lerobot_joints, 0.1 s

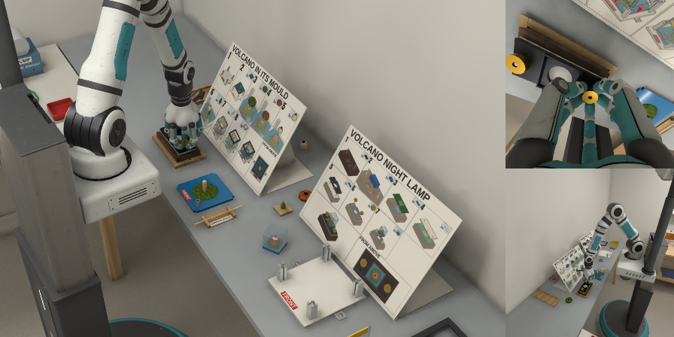R joints -33 31 127 0 22 153, 399 220 924, 0 0 -100, -50 -87 0, 23, tips 0 -20 147, 20 -5 147, 12 15 147, -11 15 146, -19 -6 147. Torso joints 785. Base. Camera -352 -1268 2196, 43 64 -64, 83 -55 0
{"j1.pos": -32.9, "j2.pos": 30.5, "j3.pos": 127.3, "j4.pos": 0.1, "j5.pos": 22.1, "j6.pos": 152.8, "grip.pos": 14, "thumb_x.pos": 0.0, "thumb_y.pos": -20.1, "thumb_z.pos": 146.8, "index_x.pos": 20.2, "index_y.pos": -4.7, "index_z.pos": 147.5, "middle_x.pos": 11.8, "middle_y.pos": 15.4, "middle_z.pos": 146.7, "ring_x.pos": -10.8, "ring_y.pos": 15.0, "ring_z.pos": 146.4, "little_x.pos": -18.6, "little_y.pos": -5.5, "little_z.pos": 146.8, "t1.pos": 784.5, "forward.pos": 0.0, "left.pos": 0.0, "turn_left.pos": 0.0}

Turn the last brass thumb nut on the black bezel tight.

{"j1.pos": -32.9, "j2.pos": 30.3, "j3.pos": 127.2, "j4.pos": 0.1, "j5.pos": 22.5, "j6.pos": 126.3, "grip.pos": 17, "thumb_x.pos": 0.0, "thumb_y.pos": -22.1, "thumb_z.pos": 146.8, "index_x.pos": 21.2, "index_y.pos": -6.7, "index_z.pos": 147.5, "middle_x.pos": 12.8, "middle_y.pos": 17.4, "middle_z.pos": 146.7, "ring_x.pos": -12.8, "ring_y.pos": 17.0, "ring_z.pos": 146.4, "little_x.pos": -21.6, "little_y.pos": -6.5, "little_z.pos": 146.8, "t1.pos": 784.5, "forward.pos": 0.0, "left.pos": 0.1, "turn_left.pos": 0.0}
